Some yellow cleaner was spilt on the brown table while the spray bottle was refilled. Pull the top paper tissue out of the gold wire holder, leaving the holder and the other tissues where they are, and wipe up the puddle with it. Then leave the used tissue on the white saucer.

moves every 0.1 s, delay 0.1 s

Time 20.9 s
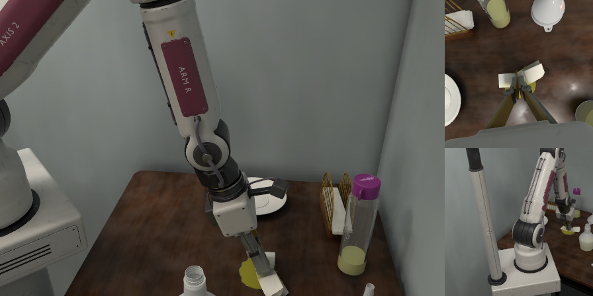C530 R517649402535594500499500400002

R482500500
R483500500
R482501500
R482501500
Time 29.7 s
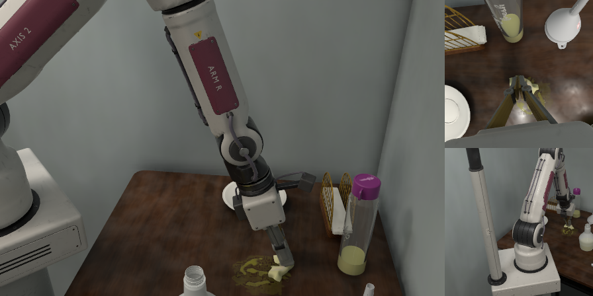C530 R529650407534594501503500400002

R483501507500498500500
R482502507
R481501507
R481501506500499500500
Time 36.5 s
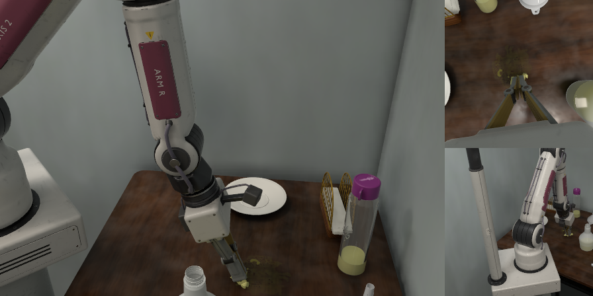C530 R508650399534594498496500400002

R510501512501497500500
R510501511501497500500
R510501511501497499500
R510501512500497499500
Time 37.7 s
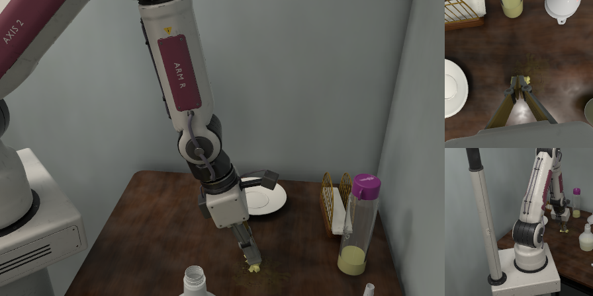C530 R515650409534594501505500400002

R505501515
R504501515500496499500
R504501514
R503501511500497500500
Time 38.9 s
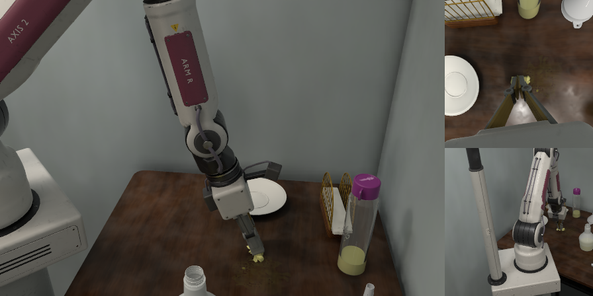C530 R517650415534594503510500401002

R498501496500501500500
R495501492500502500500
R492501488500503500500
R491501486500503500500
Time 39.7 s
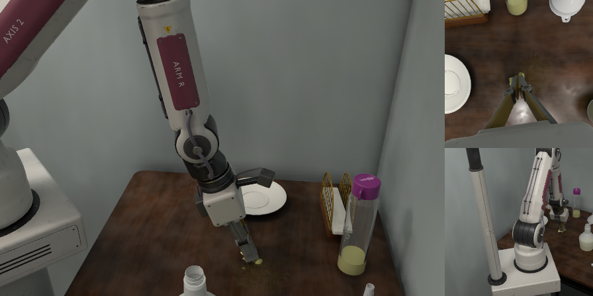C530 R513650409534594502505500400002

R491501485500504500500
R492501484500504500500
R492501483499504500500
R493501484499504500500
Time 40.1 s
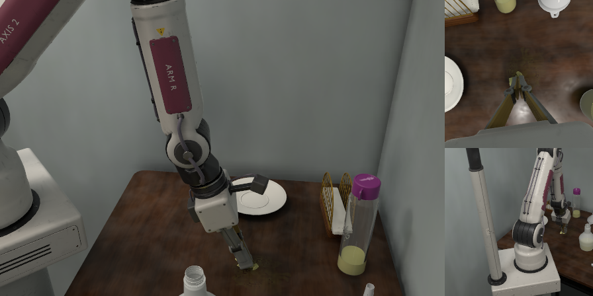C530 R510650405534594501501501400002

R495501490
R497501497500501500500
R499501505500499501500
R500501511500497501500
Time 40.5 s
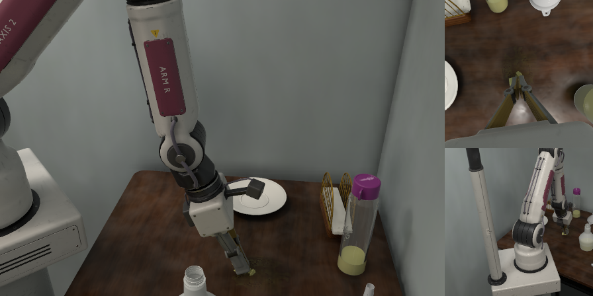C530 R509650402535594500499500400002

R501501515500496501500
R501501517500496500500
R502501518500495500500
R502501518500495500500
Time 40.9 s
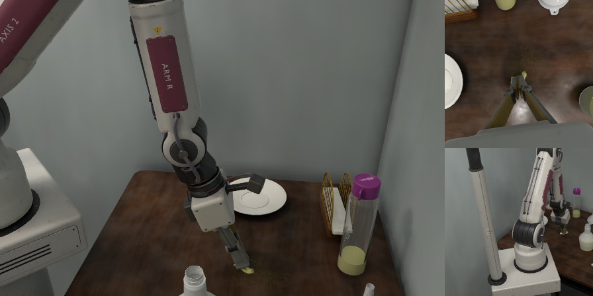C530 R509650407534594501503500400002

R502501518500495500500
R502501517501496500500
R502501513501497500500
hold
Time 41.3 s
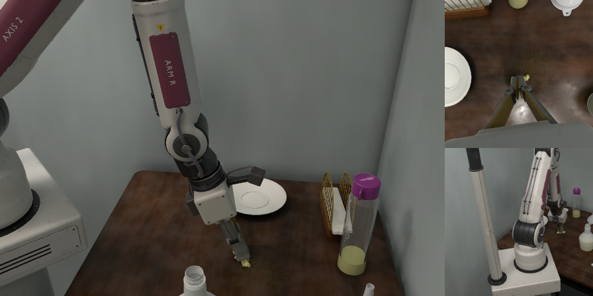C530 R509650411534594502507500400002

hold
hold
hold
hold
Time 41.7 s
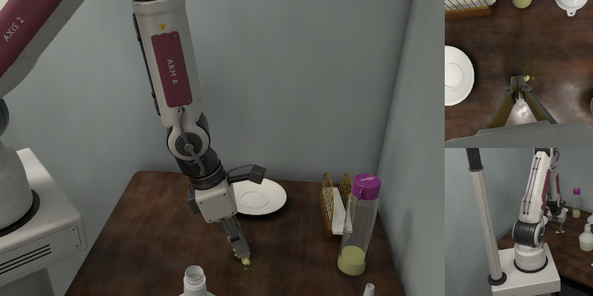C530 R509650413534594503508500400002

hold
hold
hold
hold
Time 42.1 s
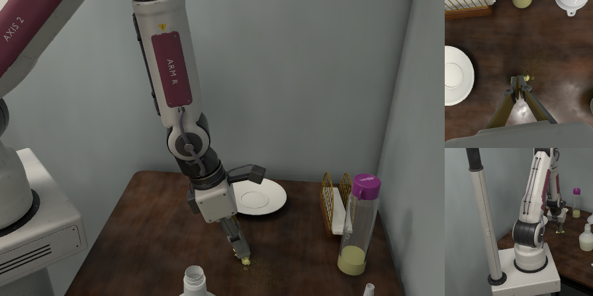C530 R509650413534594503508500400002

R499501497500501500500
R498501494
R497501490500502500500
R497501489500502500500
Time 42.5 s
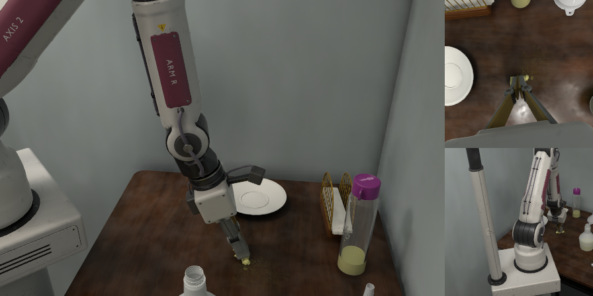C530 R509650411534594503507500400002

R499501488500503500500
R501501488500503500500
R503501488499503500500
R504501488499503500500
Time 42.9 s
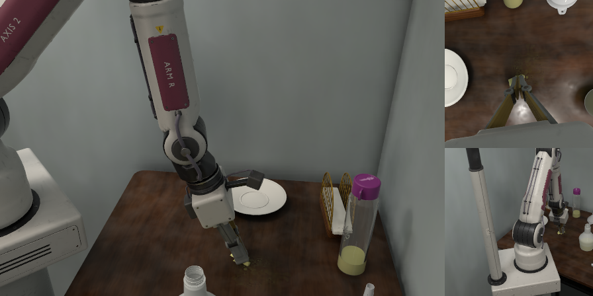C530 R509650408534594502504501400002

R505501488499503500500
R505501488500503500500
R505501488500503500500
R505501488500503500500
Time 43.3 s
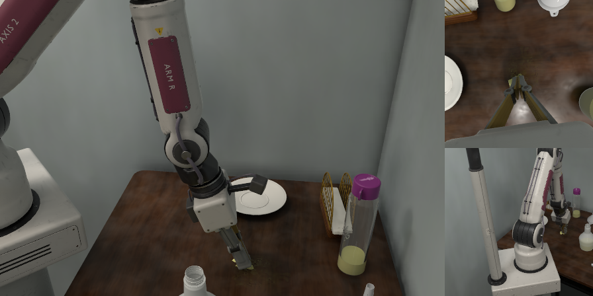C530 R510650404534594501501500400002

R505501488500503500500
R505501488500503500500
R505501488500503500500
R505501488500503499500
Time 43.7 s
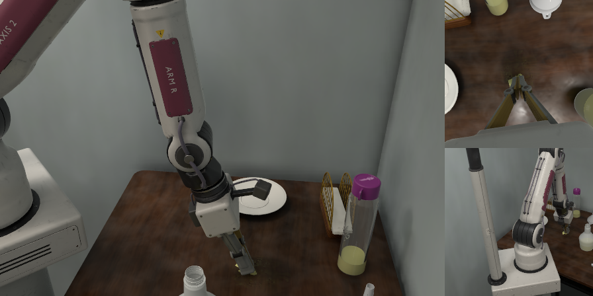C530 R511650401534594500498501400002

R505501488499503499500
R505500489499503499500
R506496492
R506489497500501500500
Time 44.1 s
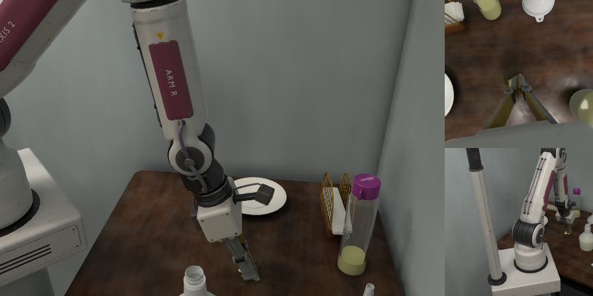C530 R512650398534594498495500400002

R506477510500497500500
R504468524500494500500
R503467534500491500500
R501473537500491500500
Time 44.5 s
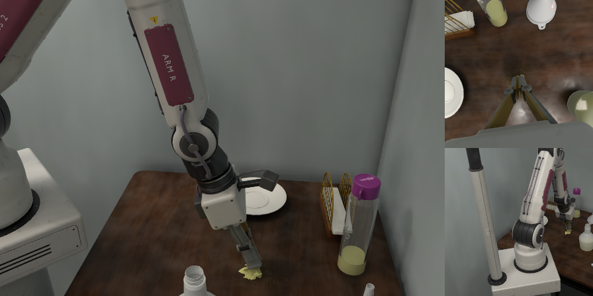C530 R514641403534594500500500400002

R501483528
R500491518
hold
R500499504500499500500
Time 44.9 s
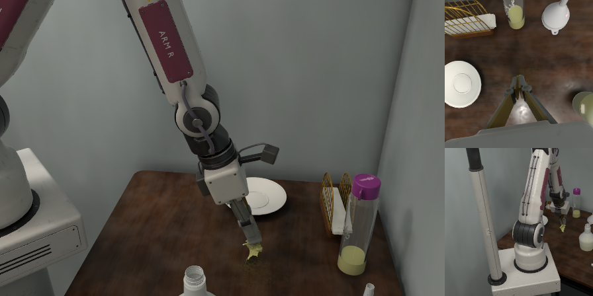C530 R514637410534594502505500400002

hold
hold
hold
hold
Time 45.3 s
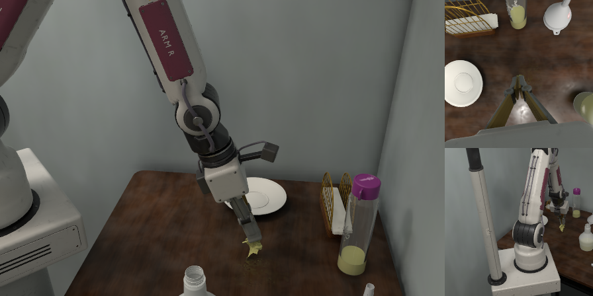C530 R514637410534594502506500400002

hold
hold
hold
hold
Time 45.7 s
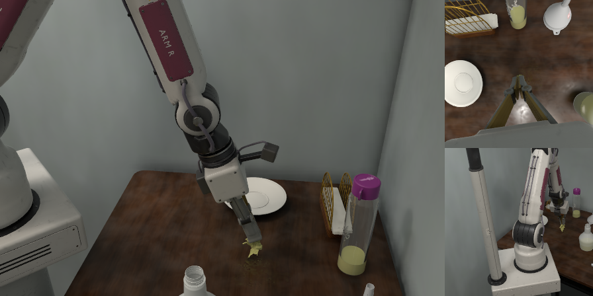C530 R514637410534594502506500400002

hold
hold
hold
hold
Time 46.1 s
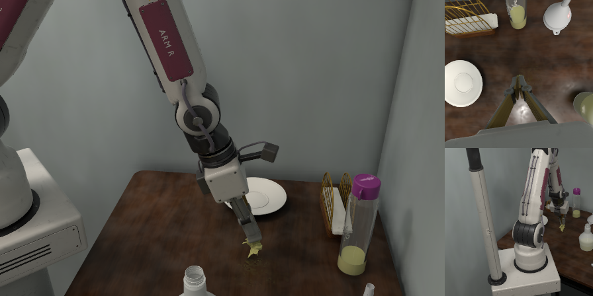C530 R514637410534594502506500400002

hold
hold
hold
R501495511500497498500
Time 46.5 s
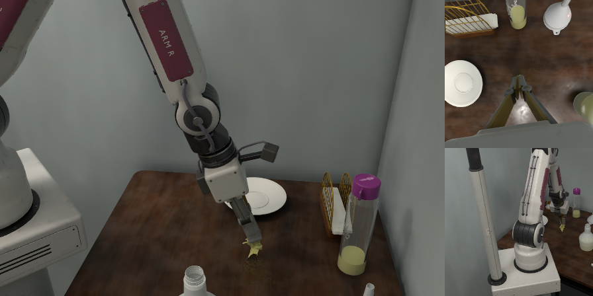C530 R514637410534594502506500400002

R502489524500494496500
R503481542501490493500
R504477556502487491500
R505479566502485490500
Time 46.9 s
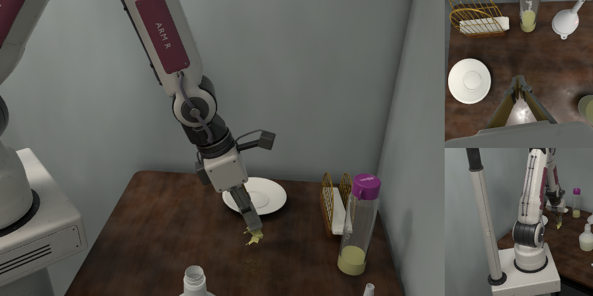C530 R515632420540592505514500401002

R505485572503484491500
R505493575503483491500
R505501575503484492500
R504515569503485492500
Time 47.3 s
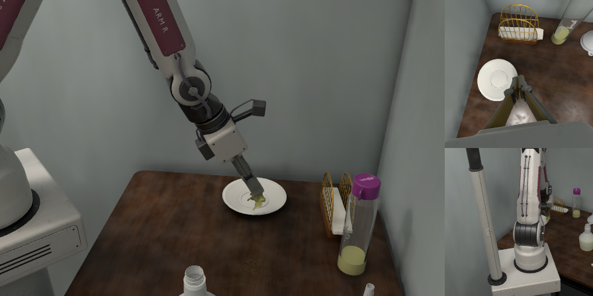C530 R517629442547587515531500405002

R504528559503488493500
R502537540
R501538522502495498500
R500532508501498499500
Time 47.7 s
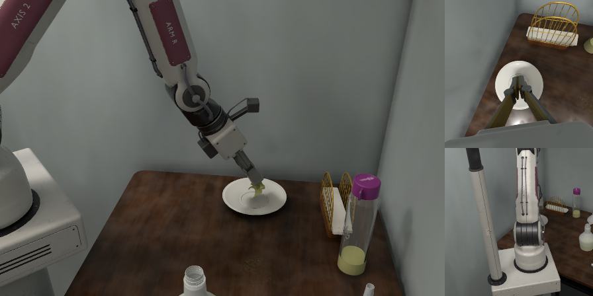C530 R518638457550584521540500408002

R500524502
hold
R500507500
hold
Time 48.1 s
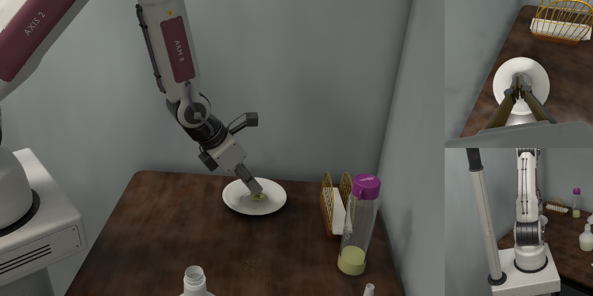C530 R518644458550584522541500409002

hold
hold
hold
R500500500500500500522
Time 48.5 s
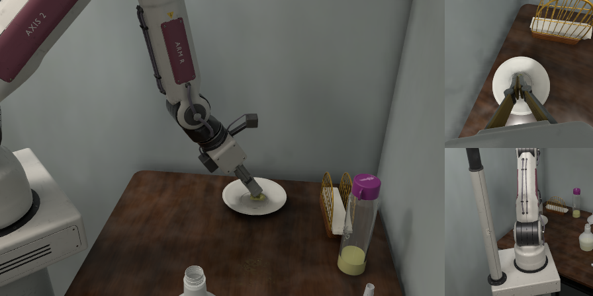C530 R518645458550584522541500409002

hold
hold
hold
hold
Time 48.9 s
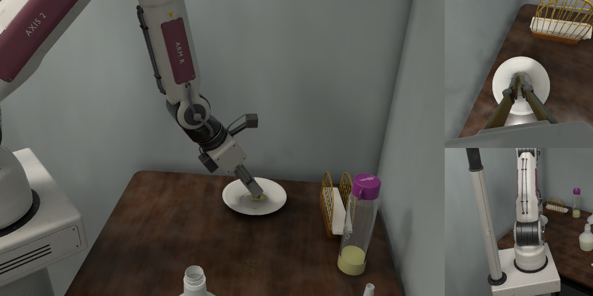C530 R518645458550584522541500409024

hold
R500496500500500500508
R500489500
R500476500500500500519
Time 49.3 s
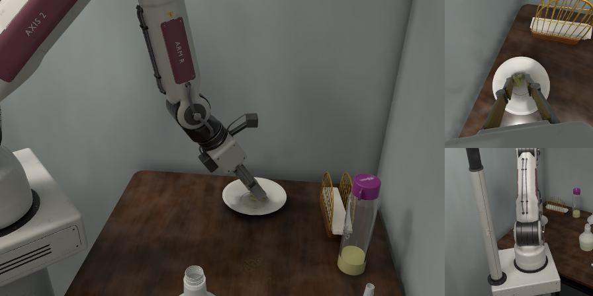C530 R518644458550584522541500409032

R500462500
R500449500500500500525
R500443500
R500445500500500500514
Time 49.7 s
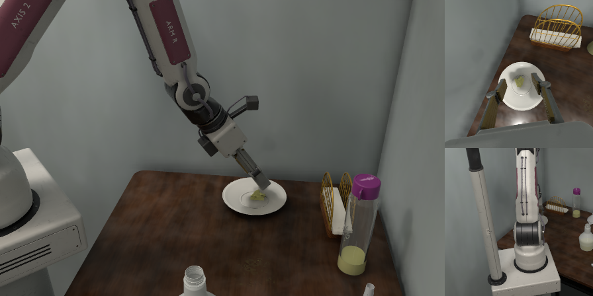C530 R518630458550584522541500409070

R500454500
R500467500
hold
R500492500
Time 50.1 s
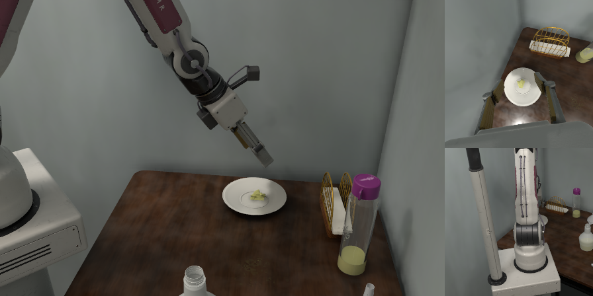C530 R518618458550584522541500409079

hold
hold
hold
hold
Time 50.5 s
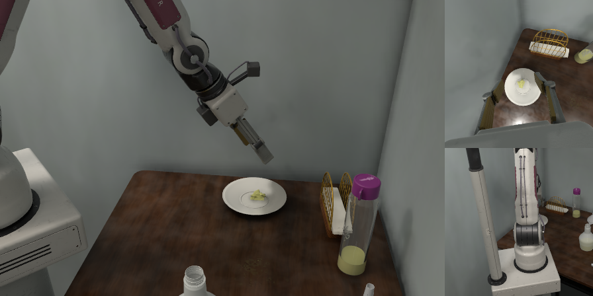C530 R518617458550584522541500409079

hold
hold
hold
hold
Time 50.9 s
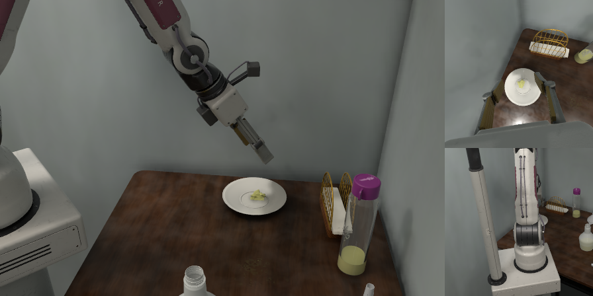C530 R518617458550584522541500409079

hold
hold
hold
hold
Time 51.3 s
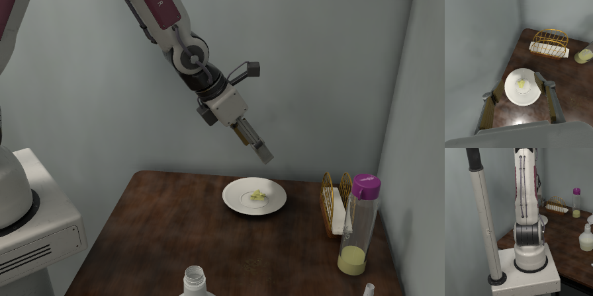C530 R518617458550584522541500409079

hold
hold
hold
hold
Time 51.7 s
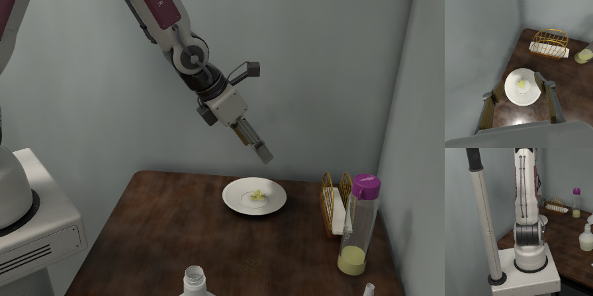C530 R518617458550584522541500409079

done
